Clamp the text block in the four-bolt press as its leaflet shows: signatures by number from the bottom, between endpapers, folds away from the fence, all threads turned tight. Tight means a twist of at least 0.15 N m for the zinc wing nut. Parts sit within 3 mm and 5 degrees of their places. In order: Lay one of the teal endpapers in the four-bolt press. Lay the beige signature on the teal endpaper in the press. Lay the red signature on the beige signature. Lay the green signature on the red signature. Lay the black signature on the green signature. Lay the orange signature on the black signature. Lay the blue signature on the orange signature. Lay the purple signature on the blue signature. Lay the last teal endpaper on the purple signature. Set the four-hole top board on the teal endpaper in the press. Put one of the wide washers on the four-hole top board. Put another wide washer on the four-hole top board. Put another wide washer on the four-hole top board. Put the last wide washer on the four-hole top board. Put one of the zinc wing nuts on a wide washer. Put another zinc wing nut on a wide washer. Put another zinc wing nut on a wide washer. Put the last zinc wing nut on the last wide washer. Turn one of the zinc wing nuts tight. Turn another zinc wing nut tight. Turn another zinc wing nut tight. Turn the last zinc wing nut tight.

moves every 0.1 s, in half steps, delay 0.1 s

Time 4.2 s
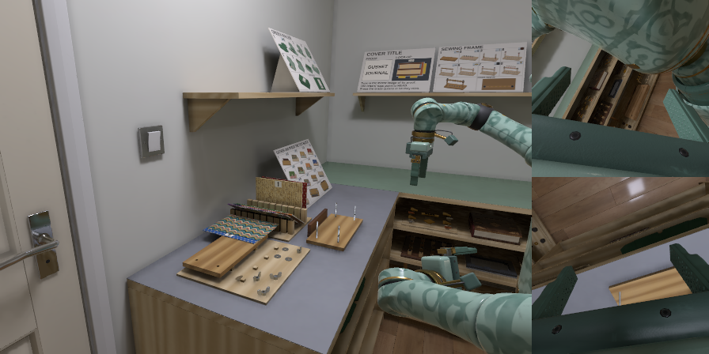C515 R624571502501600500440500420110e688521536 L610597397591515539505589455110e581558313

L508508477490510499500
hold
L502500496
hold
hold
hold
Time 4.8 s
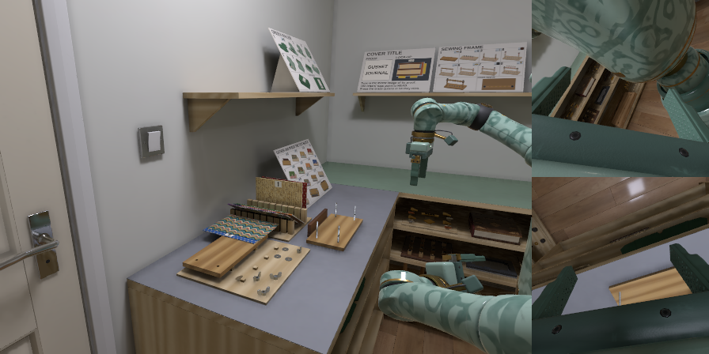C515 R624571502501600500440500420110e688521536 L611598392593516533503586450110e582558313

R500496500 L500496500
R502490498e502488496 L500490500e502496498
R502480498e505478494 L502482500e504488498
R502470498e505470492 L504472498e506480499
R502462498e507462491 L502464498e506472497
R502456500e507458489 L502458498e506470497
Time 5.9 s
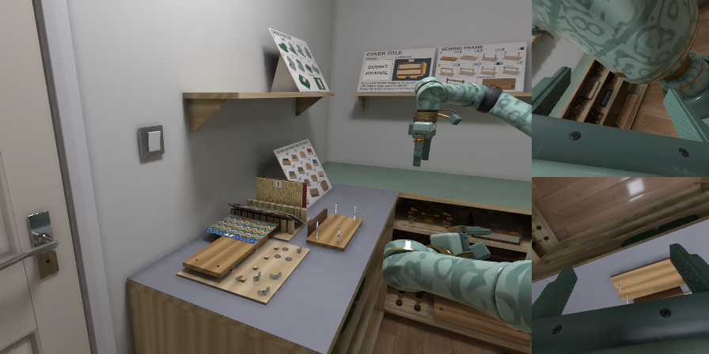C515 R624553502500600500440500420110e690502532 L612581392593517533502586450110e585544311

R500458500e503454490 L500458500e506468499
R502456500e503454490 L500456498e506466499
R502454500e503454490 L502454500e506464499
R500454500e503454490 L502454500e504464500
R500458500e503456490 L500458500e504466500
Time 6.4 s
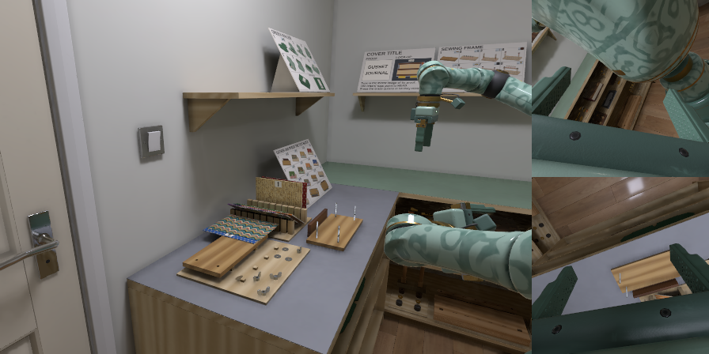C515 R624542502500600500440500420110e692490529 L612569392593517533502586449110e587535311

R500462500e503460492 L500462500e504466500
R500462500e503460492 L500462500e504466500
R502462498500500500500e503460492 L500462500e504468500
R502462498e503460494 L502462500e504468500
R500460500e501458494 L502460500e504464500
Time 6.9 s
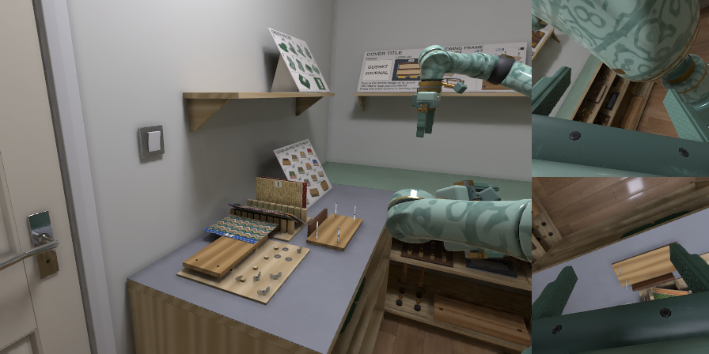C515 R624532502500600500440500420110e692481527 L611560392593517533502586449110e587528311

R500454500e501454492 L500454500e504460500
R500454500e501454492 L500454498e504460500
R500456500e503454492 L500454498e504462500
R500460500e503456494 L500458500e502464500
R502458500e503458494 L500460500e502464502
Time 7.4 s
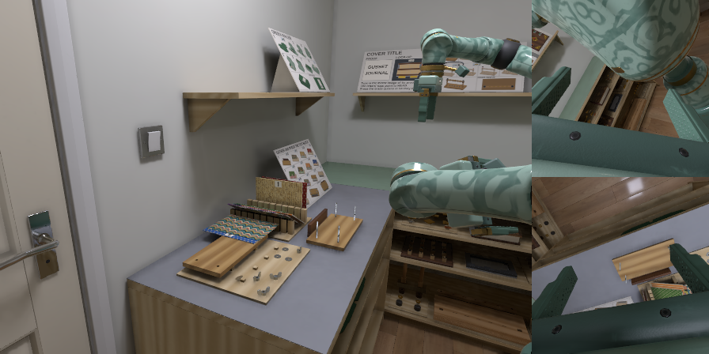C515 R624521502500600500440500420110e693469526 L611548392593517533502586449110e589518311

R502460500e500460496 L502462500e502464502
R500460500e500458496 L502458500e502462502
R500460500e499456494 L500458500500500498500e502462502
R500462500e500460496 L500462500e502466502
R500470500e498464498 L500470500e502468502
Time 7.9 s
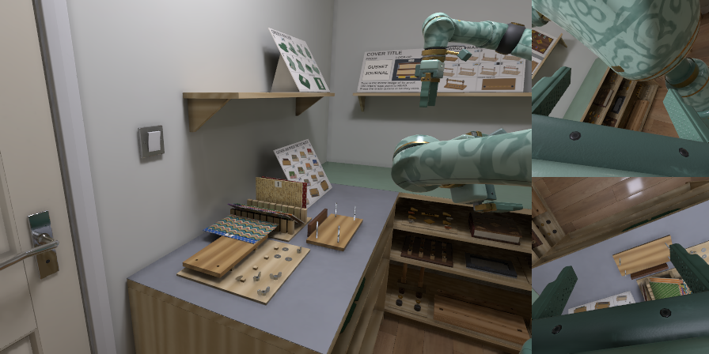C515 R624509502500600500440500420110e693455524 L611536392593516533503586449110e589506312

R500480500e498474498 L500480500e502476502
R502490500498500500500
L502496500
R500498502
hold
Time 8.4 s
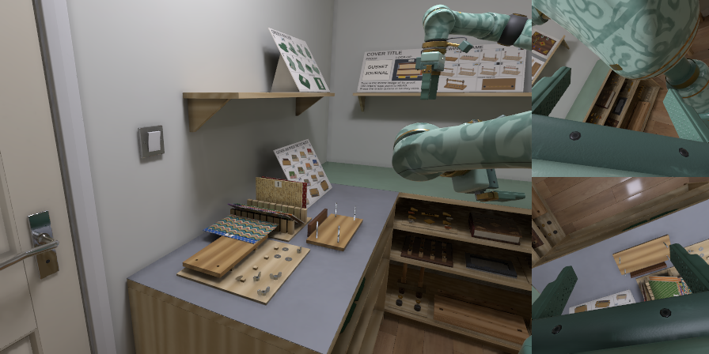C515 R624506502500600499440499420110e693452524 L611533393593516533503586449110e589503312

hold
hold
B501501497
B503502491
B506504481
B509507472
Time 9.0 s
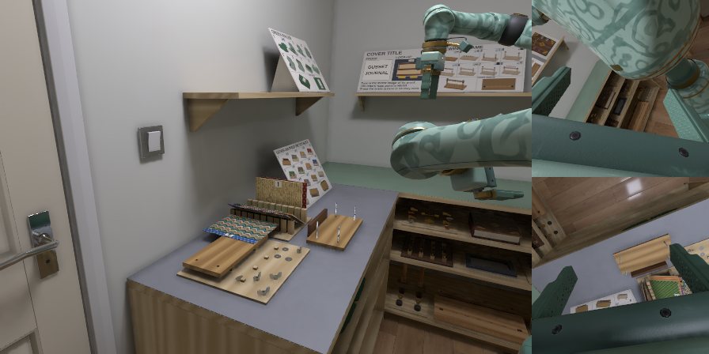C515 R625506503500600499439500420110e694452524 L611533393594516532503586450110e588503313

B513510462
L498500500 B516511454
B518513446
B521514439
B523516433
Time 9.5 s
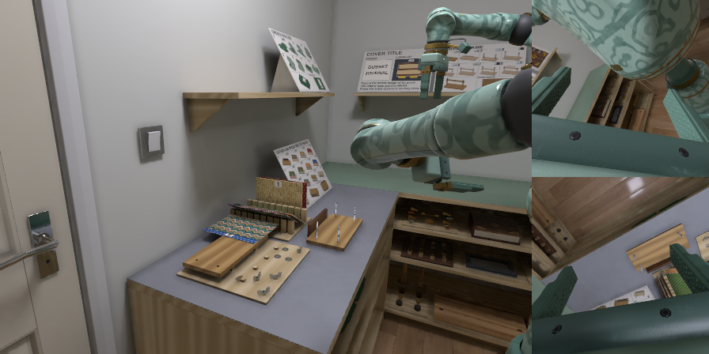C515 R631506512500600499428500430110e703452522 L601533406597516517495586450110e566503330

R500500500 B525517427
R500500500500500498500 B526518423
B527518420
B528518419
R502498500 B529519418
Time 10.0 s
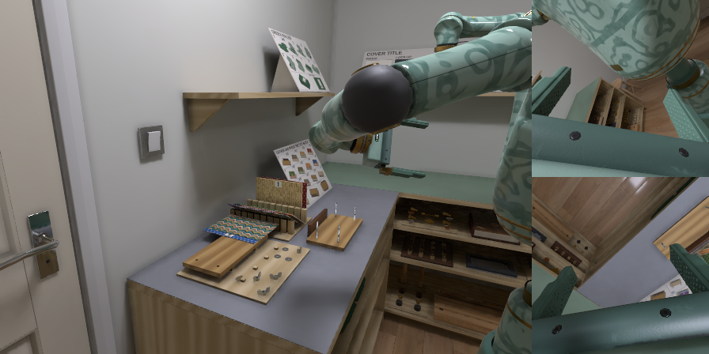C515 R648506527501600499411500455110e721452514 L587533435598516487480586454110e529503378

B528519419
B527518420
B526518422
B525517427
B524516432
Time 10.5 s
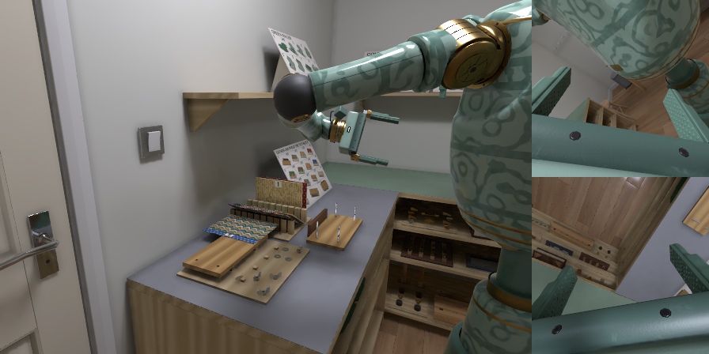C515 R669506536500600499401500484110e735452502 L583533466590516459467586461110e511503428

B521515438
B519513445
B516511453
B513509461
B510507470
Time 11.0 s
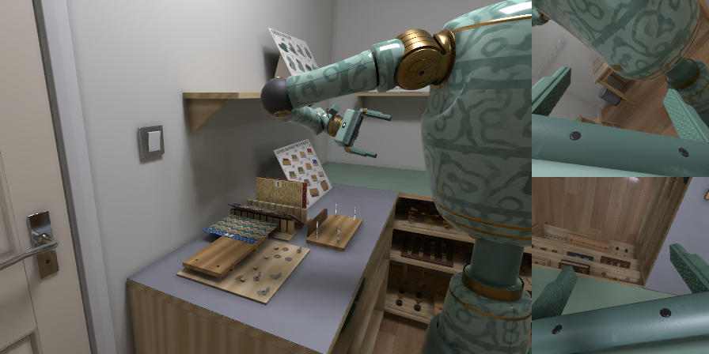C515 R683506539500600499400500503110e740452494 L586533486580516442460586468110e507503458

B507505480
B503503490
hold
hold
hold
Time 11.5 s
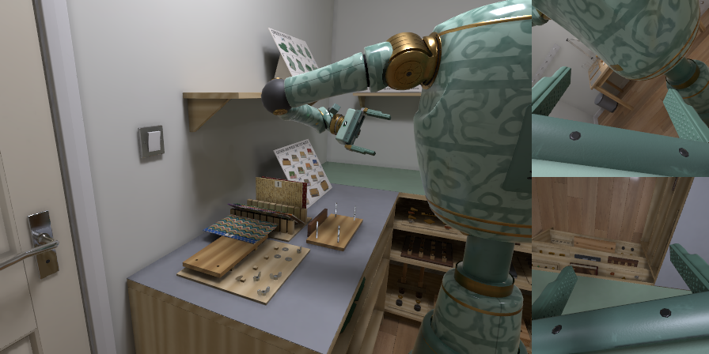C515 R688506539500600499400500510110e742452491 L588533493576516437458586471110e507503470

hold
hold
hold
hold
R456526501486500523500 L456536501525508509460
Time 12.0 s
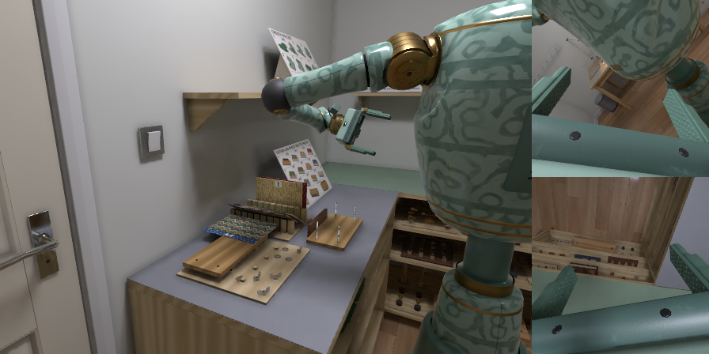C515 R688506539500600499400500509110e742452491 L588533493576516437459586471110e507503470

R409550506473500547500 L409572506548518517460
R388560512466504555500 L388588512556522522460
R388558514466506553500 L388590514558526522460
R390556515469508549500 L390590515558530522460
R394552515469512545500 L390590517554532524469
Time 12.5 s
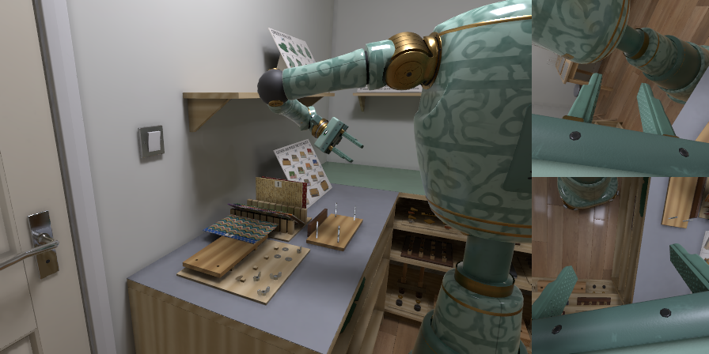C515 R667517541466591477406469515110e736468501 L566550495562549439445583511031e505496466

R394552517470514539500 L389590519552536524500
R393552521472516533500 L387588522550536523500
R391552521477518530500 L387586524546536525500
R393552519477520526500 L385582522541538526500
R396552517480522520500 L385578522539538526500
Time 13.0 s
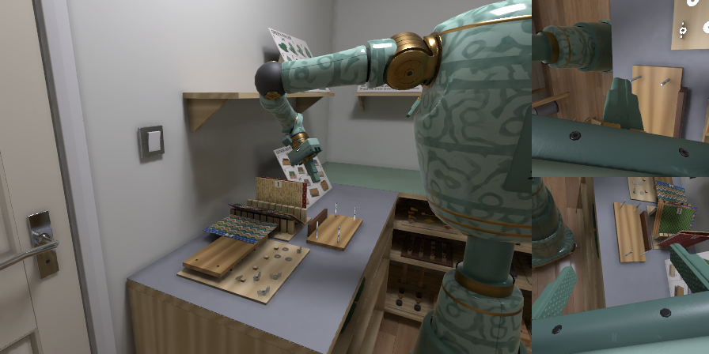C515 R639531546436566462424447537110e718490509 L537574499532584455443555561000e503493462

R398554517482524516500 L385576522536536524500
R398556517485524512500 L383572522534534524500
R404554516485524508500 L379568523532534525500
R439534510491516505500 L377562521528534525500
R476514503 L381560520524532525500
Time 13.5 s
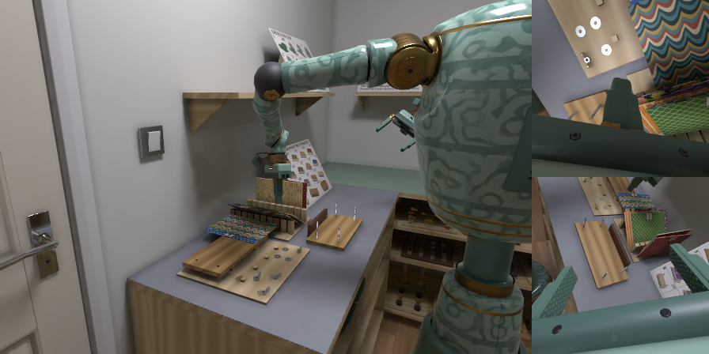C515 R610546550420550467442447562110e692505508 L502595505498598480463518591000e503495461

L396554515522526522500
L414552513518520518500
L445554508511512511500
L476554503505506507500
L494534501
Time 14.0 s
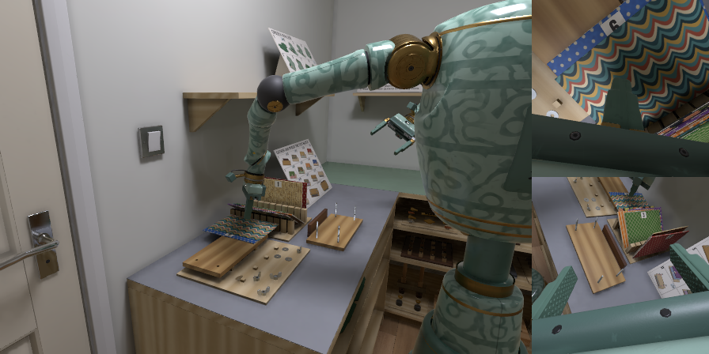C515 R609546550419549468443447562110e691506508 L480610508482598495479501598000e506505463

R502498498 L500512500
hold
hold
L502502500
L500514500
